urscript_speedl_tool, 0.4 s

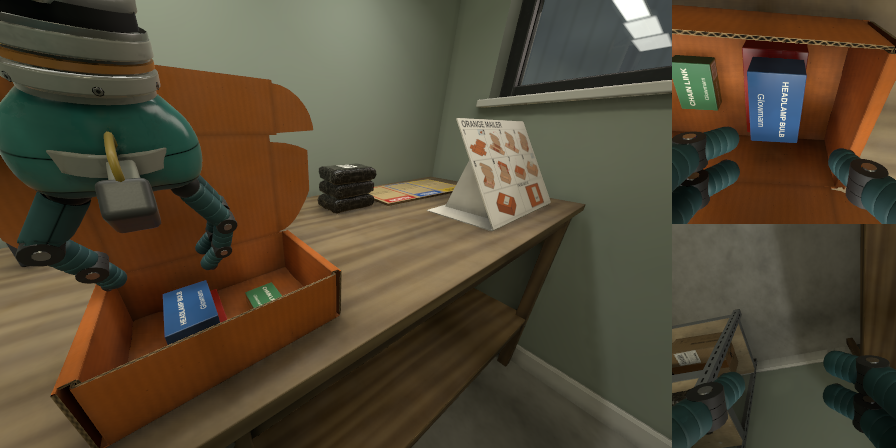R 464 83 141, 22 97 11, -43 -1 90, 49, tips 0 -33 145, 12 33 147, -12 32 147. L -164 114 183, -23 93 29, -79 0 -61, 56, tips 0 37 145, 12 -36 146, -12 -36 146. Base. Head -2 23. Camera 1054, 0 38 92, 100 0 0

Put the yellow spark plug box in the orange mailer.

speedl(in_tool([0.000, 0.000, 0.000, 0.00, 0.00, 0.00]), a=5) # right
rq_move(156) # right
set_thumb([0.000, 0.000, 0.000]) # right
set_index([0.000, 0.000, 0.000]) # right
set_middle([0.000, 0.000, 0.000]) # right
speedl(in_tool([-0.049, 0.171, -0.144, -0.38, 0.28, -0.50]), a=5) # left
rq_move(142) # left
set_thumb([0.000, 0.000, 0.000]) # left
set_index([0.000, 0.000, 0.000]) # left
set_middle([0.000, 0.000, 0.000]) # left
set_base([0.000, 0.000, 0.000])
set_head([0.00, 0.00])
